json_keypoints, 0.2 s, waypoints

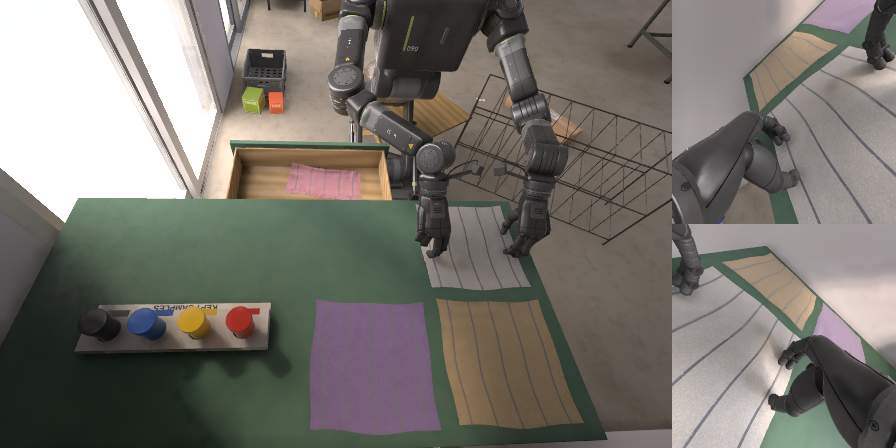R 705 -51 836, 1 2 -100, 100 6 1, 47, tips 15 15 125, 24 76 125, 6 78 126, -10 41 66, -21 39 60. L 705 158 835, 1 -2 -100, -100 7 -1, 46, tips 15 -15 124, 24 -76 126, 6 -78 125, -10 -41 66, -22 -39 60. Base. Camera 1113 -348 1529, -55 7 -83, 3 100 6
{"right": {"points": [704.3, -53.6, 955.7, 672.1, -53.3, 835.3, 738.7, -49.1, 836.0], "thumb": [14.6, 14.9, 124.6], "index": [23.8, 75.8, 125.3], "middle": [6.0, 77.8, 125.7], "ring": [-9.7, 40.5, 65.6], "little": [-21.1, 38.9, 59.6]}, "left": {"points": [703.6, 159.8, 955.2, 671.7, 160.1, 834.8, 737.9, 155.3, 835.6], "thumb": [15.1, -15.3, 124.2], "index": [23.8, -75.6, 125.5], "middle": [6.2, -77.6, 125.4], "ring": [-9.9, -40.6, 66.0], "little": [-21.6, -39.0, 59.5]}, "base": [0.0, 0.0, 0.000]}

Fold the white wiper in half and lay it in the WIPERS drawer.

{"right": {"points": [704.3, -53.6, 953.5, 682.0, -52.7, 833.4, 728.3, -49.7, 833.8], "thumb": [14.6, 26.9, 124.6], "index": [23.8, 68.8, 125.3], "middle": [6.0, 66.8, 125.7], "ring": [-9.8, 40.6, 65.7], "little": [-20.8, 38.8, 59.6]}, "left": {"points": [703.7, 159.9, 953.7, 681.4, 159.5, 833.4, 728.3, 156.1, 833.9], "thumb": [15.1, -25.7, 124.1], "index": [23.8, -69.6, 125.5], "middle": [6.3, -66.6, 125.4], "ring": [-9.9, -40.7, 66.1], "little": [-21.0, -38.9, 59.0]}, "base": [0.0, 0.2, 0.000]}
